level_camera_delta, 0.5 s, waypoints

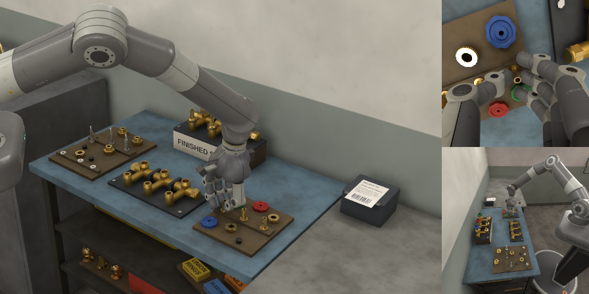R 31 865 1294, -9 99 13, -52 -16 84, 9, tips 0 -15 175, 30 10 177, 0 16 179, -30 10 177. Base. Camera 917, 1 48 88, 100 -2 0

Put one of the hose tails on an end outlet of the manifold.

R460460510501490500491t500506498i500500500m500491497r500500500 B500500500
